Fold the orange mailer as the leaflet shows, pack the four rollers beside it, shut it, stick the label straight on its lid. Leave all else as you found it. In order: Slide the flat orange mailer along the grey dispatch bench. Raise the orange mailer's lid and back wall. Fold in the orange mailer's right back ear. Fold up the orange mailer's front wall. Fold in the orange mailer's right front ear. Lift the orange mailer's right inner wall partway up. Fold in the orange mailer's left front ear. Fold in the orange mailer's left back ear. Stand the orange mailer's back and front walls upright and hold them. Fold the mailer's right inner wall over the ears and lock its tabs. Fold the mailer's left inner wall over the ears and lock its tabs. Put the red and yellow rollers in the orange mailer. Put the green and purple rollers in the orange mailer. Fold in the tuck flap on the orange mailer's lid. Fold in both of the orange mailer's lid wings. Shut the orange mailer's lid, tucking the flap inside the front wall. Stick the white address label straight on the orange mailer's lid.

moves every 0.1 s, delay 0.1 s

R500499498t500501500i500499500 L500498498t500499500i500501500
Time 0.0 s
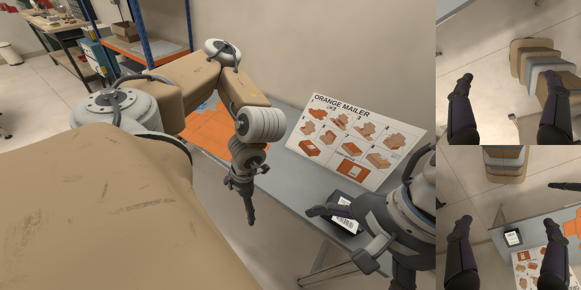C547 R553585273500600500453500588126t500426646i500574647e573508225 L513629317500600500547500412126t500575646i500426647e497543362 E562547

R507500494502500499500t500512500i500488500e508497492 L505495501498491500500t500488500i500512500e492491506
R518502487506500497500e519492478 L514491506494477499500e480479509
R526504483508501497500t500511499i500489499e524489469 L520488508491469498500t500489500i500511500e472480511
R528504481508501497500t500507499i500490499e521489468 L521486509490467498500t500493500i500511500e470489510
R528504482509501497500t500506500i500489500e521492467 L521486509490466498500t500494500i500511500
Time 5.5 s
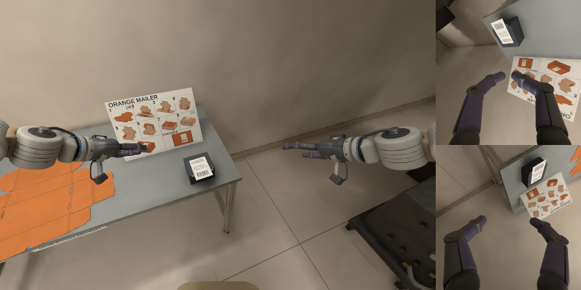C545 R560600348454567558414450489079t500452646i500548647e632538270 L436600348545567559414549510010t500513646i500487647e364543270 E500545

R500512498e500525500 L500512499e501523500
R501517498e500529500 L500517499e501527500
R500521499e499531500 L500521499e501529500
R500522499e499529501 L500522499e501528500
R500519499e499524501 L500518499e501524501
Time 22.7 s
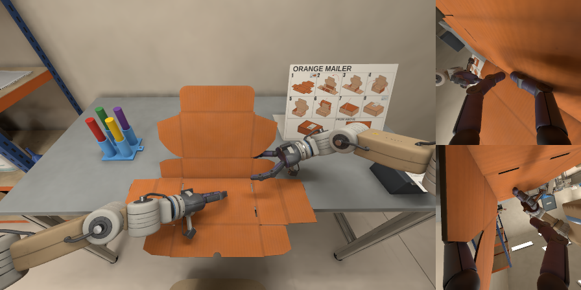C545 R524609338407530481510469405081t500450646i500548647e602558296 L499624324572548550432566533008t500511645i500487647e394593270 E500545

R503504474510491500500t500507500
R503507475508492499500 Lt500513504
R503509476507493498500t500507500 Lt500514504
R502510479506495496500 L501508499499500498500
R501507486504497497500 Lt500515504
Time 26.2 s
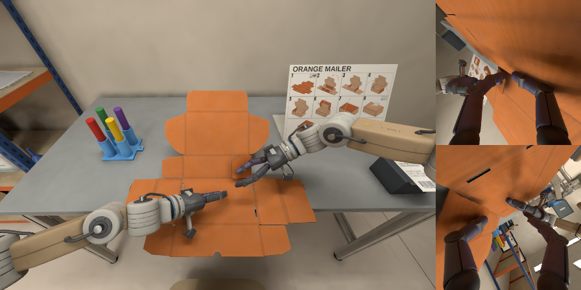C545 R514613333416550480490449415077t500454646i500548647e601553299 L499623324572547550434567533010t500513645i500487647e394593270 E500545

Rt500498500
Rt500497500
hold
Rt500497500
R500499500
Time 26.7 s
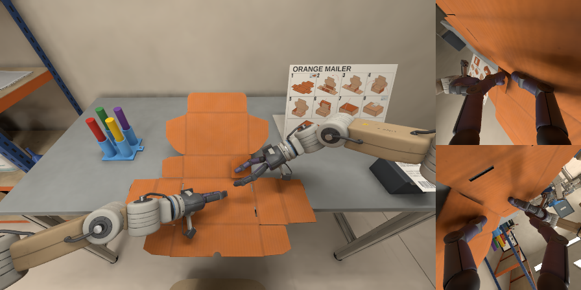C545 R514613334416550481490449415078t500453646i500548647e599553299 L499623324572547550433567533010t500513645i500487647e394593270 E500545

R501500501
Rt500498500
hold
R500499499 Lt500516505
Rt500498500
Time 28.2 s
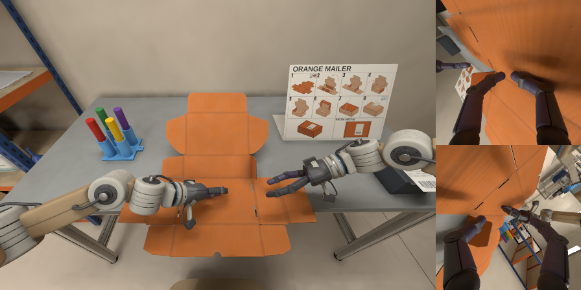C545 R537607319413549495470440426080t500451646i500548647e625551278 L500624325570562536429568519009t500512645i500487647e398587281 E500545

R513495477492511503500 L501506500492501503500
R510496476493511504500 L501507500492501503500
R508495475493511503500 L501507500492501503500
R506496474492511503500 L501506501493501503500t500519506
R505498473493511505500 L501506500493501503500t500519506
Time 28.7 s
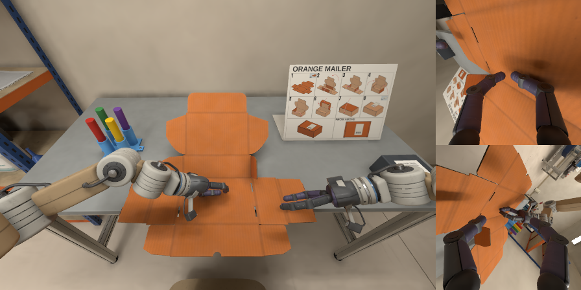C545 R543605307411545508459429444079t500452646i500548647e636550260 L500624326566570526426566510009t500512645i500487647e402582288 E500545

R505499471493511506500 L501506501492501503500
R504502468493511507500 L501507501492501503500
R502505465494511508500 L501506501493501503500
R500507466494510508500 L501506500493500503500
R498509467494510508500 L501506500493500503500
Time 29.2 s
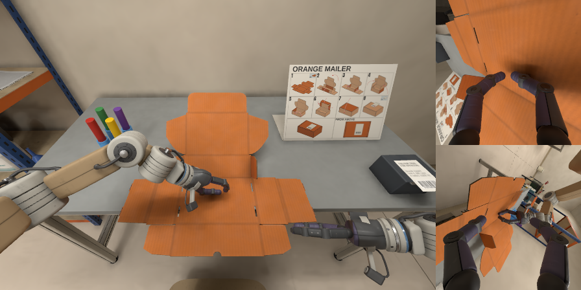C545 R545607290409536522458417463079t500452646i500548647e640546243 L500624327563576514423563502009t500512645i500487647e408577294 E500545

R494514469494510508500 L501507501493501504500
R489520471494509510500 L501507501493501504500
R486525476495508511500 L501507501493501503500
R483528480496507511500e489543520 L501507501493501503500
R479524488497505509500 L500507500495501502500t500518506
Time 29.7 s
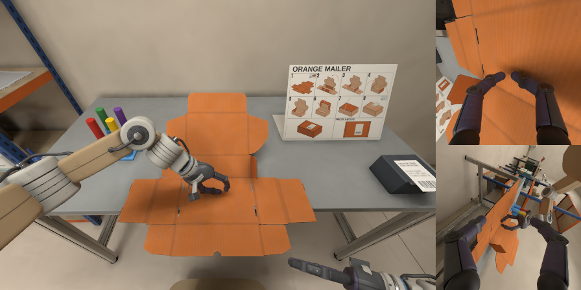C545 R540617276409522534469407479079t500452646i500548647e639553242 L501624328559581502419559494009t500513645i500487647e414572299 E500545

R477514500499503505500 L500507499497500501500
R472507508
R466505513
R459504517500500500500
R453502520500500501500
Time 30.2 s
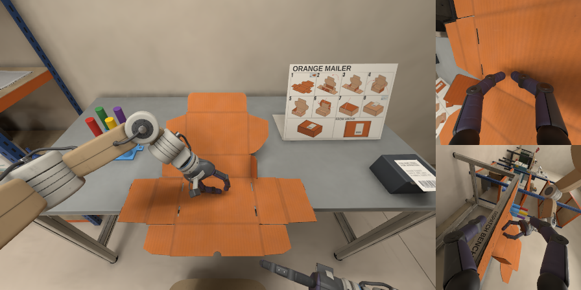C545 R525624278409516537476405482079t500452646i500548647e631572252 L501623328558582499418557492009t500512645i500487647e417569300 E500545

R463500516
R483499507
hold
hold
hold
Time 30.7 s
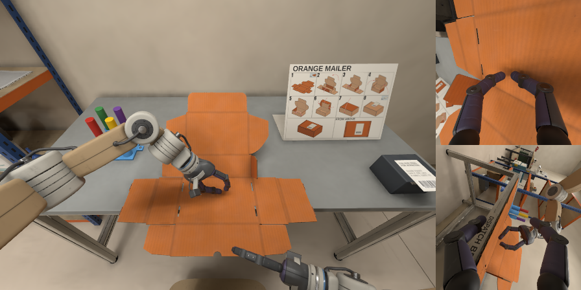C545 R512624284408515537477404482079t500452646i500548647e623582258 L501623328558582499418557492009t500512645i500487647e417569300 E500545

R501486499500499501500 Lt500518505
R502474498500497502500
R502471500501496503500e509482505
R501472503501496503500e508483506
R501473508501496503500e507484506
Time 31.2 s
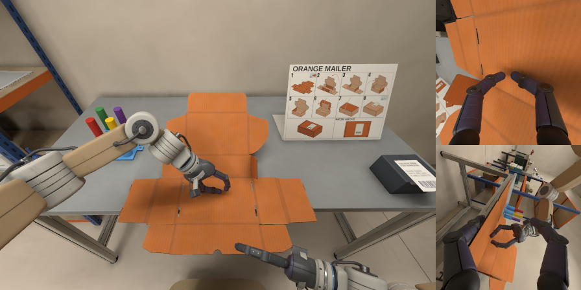C545 R513615284407513533480404481082t500449646i500548647e626577259 L501624328558582499418557492009t500512645i500487647e417570300 E500545

R501473514501497503500t500505500e506485507
R500475521500497502500t500506500e504483511
R499479525500496500500t500507501
R498484528499496498500t500507501
R498490529498496496500t500507501
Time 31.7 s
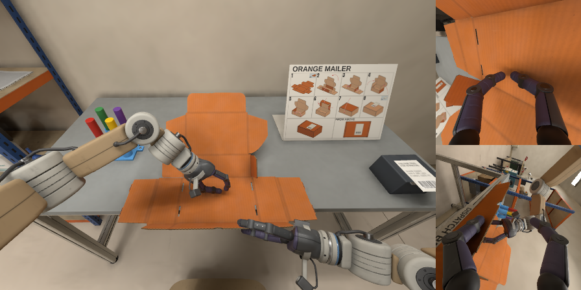C545 R514603293404512526483403481082t500449646i500548647e629568264 L501624328558582499418557492008t500512645i500487647e417570300 E500545

R497494532498495494500t500508500
R496498532498494492500
R496505531498495491500
R497510527498496492500
R498508517499497495500t500498500 Lt500519506
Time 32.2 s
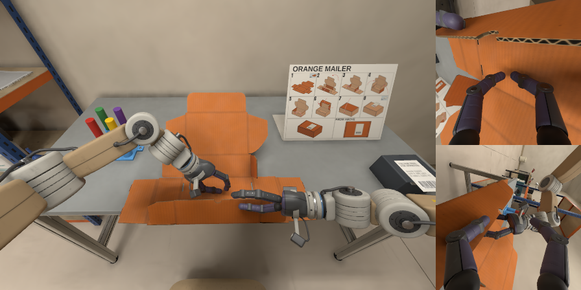C545 R512604308404525516473405485073t500458646i500548647e626561274 L501624328558582499419557492008t500512645i500487647e417570300 E500545

R500502504t500496500
R502496487503501498500t500494500
R504492471504501497500t500493500
R507496466505501497500t500493500e513495483
R511503468506501498500t500494500 Lt500519505
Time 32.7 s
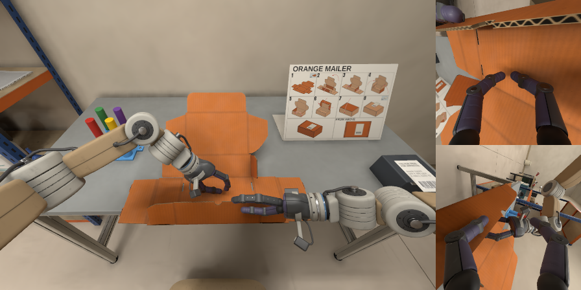C545 R514603302406529516468407482077t500454646i500548647e627559273 L501624328558582499419558492009t500512645i500487647e417570300 E500545

R516509473505500497500t500495500
R521513477505500497500t500497500
R530513484504500498500t500501500
R538510492502499498500
R536507500501499498500
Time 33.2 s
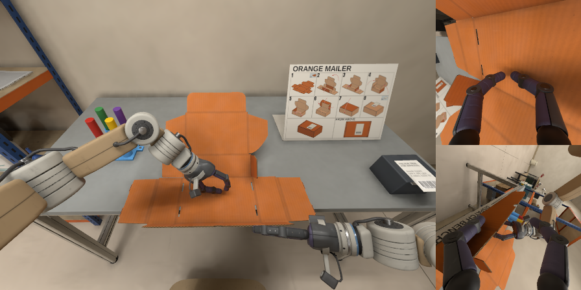C545 R527609291407532520463411474081t500450646i500548647e634556260 L501624328558582499419558492009t500512645i500487647e417570300 E500545

R527504507501499498500t500502500 Lt500519505
R514498518501497498500t500501500
R503493526500496498500
R493491527499496498500
R487490525499496498500
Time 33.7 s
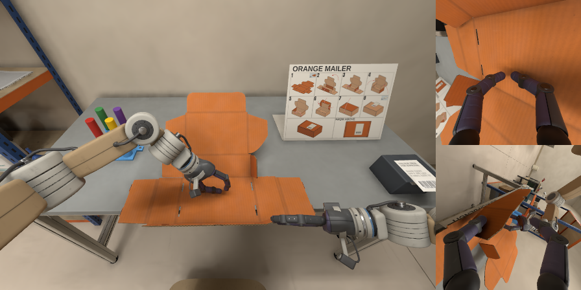C545 R536609299408535516462412472079t500452646i500548647e637551256 L501624328558582499419557492009t500512645i500487647e416570300 E500545

R479490521498495499500e488500531
R474491517498495499500e484500534 Lt500519506
R470494510498494498500
R470497503498494498500
R471500495497493498500t500501500
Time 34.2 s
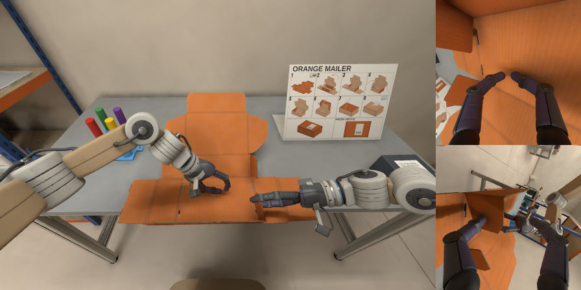C545 R523606308408538504462412471080t500451646i500548647e629552272 L501624328558582499419557492009t500512645i500487647e416570300 E500545

R473501487497493498500
R477504482497494498500
R481507479497495499500t500501500
R489505486499497499500
R496501494
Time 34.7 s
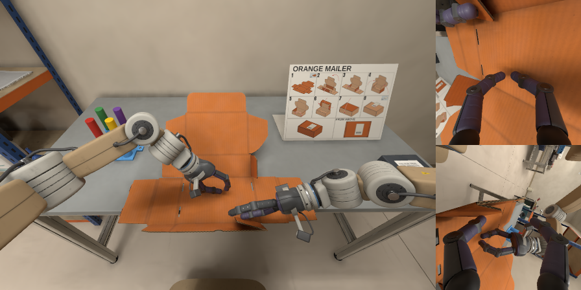C545 R511608300409541492463411472079t500452646i500548647e622555281 L501624328558582499419558492009t500512645i500487647e417570300 E500545

hold
hold
Rt500501501
R508499502t500512500i500488500
R522499505500502500500t500511500
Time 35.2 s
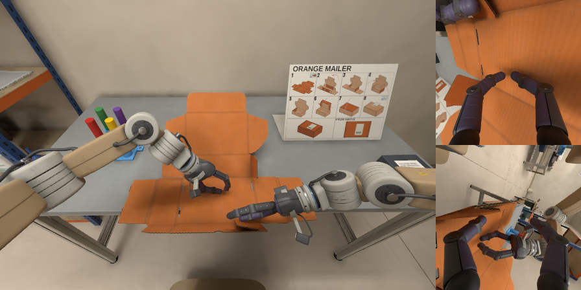C545 R511608300409541492463412472078t500453646i500547647e621555282 L501624328558582499419558492009t500512645i500487647e417570300 E500545

R532497506499505501500t500509500i500489500
R535496504498509502500t500504500
R533495502497512502500t500504499i500494499
R533493501497515503500t500512498i500483497
R530494498497516504500t500501500i500499500
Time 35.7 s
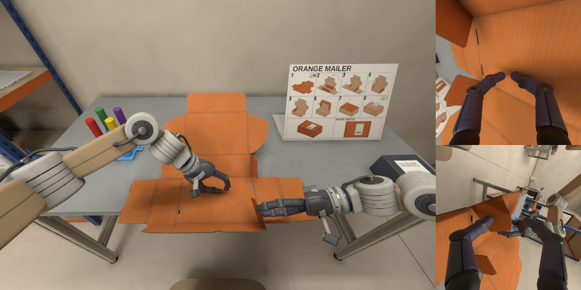C545 R529607303408539505461410481051t500465646i500533646e631552268 L501624328558582499419558492009t500512645i500487647e416570300 E500545

R528496495497517505500i500504501
R524499492497516505500t500494501
R522503490497516506500
R519507488497516507500
R516510486497516507500
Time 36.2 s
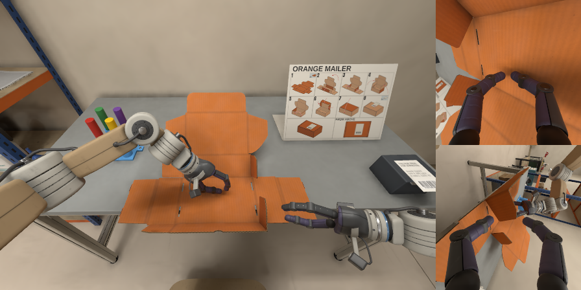C545 R543607300410531531467406498052t500465646i500534647e639549248 L501624328558582499419557492009t500512645i500487647e416570300 E500545

R514513483497517506500
R512516480498517506500
R510523484499515506500
R507533493500512504500
R506541499500510503500
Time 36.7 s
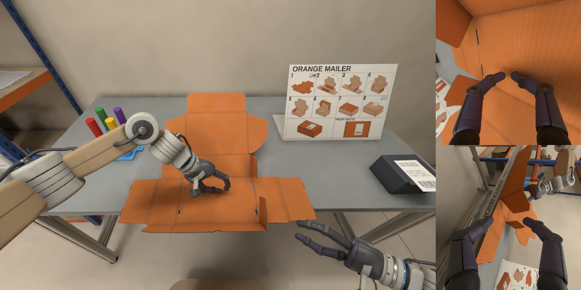C545 R551617293420523555479403510053t500465646i500534647e639553243 L501624328558582499419558492009t500512645i500487647e416570300 E500545

R505544501501510503500
R504543502501510503500
R504542502501510503500
R503531501501508503500
R500515500
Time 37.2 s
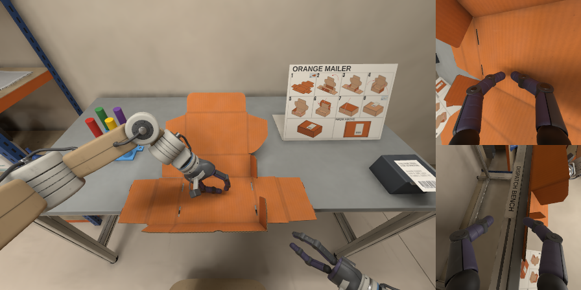C545 R555641294429518568487402512053t500465646i500534647e629577247 L501624328558582499419557492009t500512645i500487647e416570300 E500545

hold
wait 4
R499499500 Lt500518505
hold
R499499500
hold
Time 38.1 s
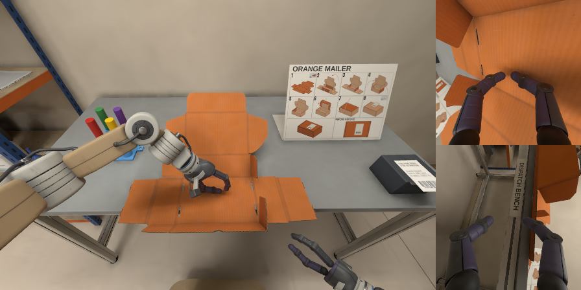C545 R555643294431517570488401512053t500465646i500534647e626581246 L501624328558582499419557492009t500512645i500487647e416570300 E500545

hold
R500499517e499499511
R501498532e499497517
R500493527
R500486514
R499476506
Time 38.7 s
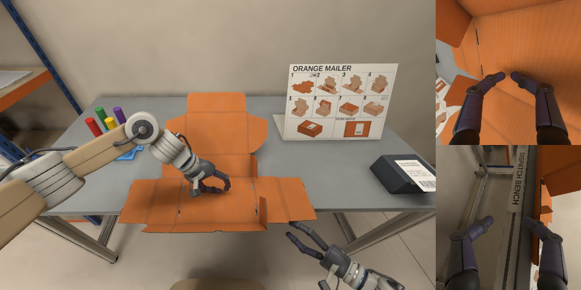C545 R555642304430517570488401512053t500465646i500534647e626580251 L501624328558582499419557492009t500512645i500487647e416570300 E500545

R498470502
R495469500498500498500
R492469499497500497500 Lt500519506
R488470500496500497500i500502499
R485471500496499496500
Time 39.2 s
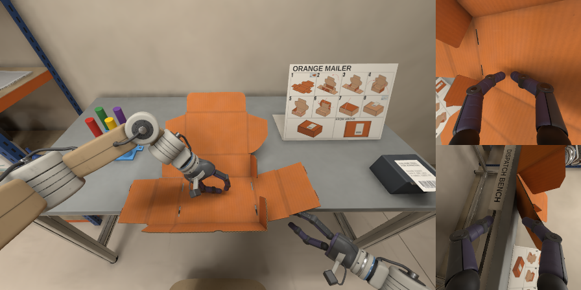C545 R553627306432521570485402515051t500465646i500533647e633568250 L501624328558582499419557492009t500512645i500487647e416570300 E500545

R480472500495496495500i500503500
R475473499495493495500i500504500
R471477499495491494500
R468482499495491494500e498493517
R463488500496491495500e492502527
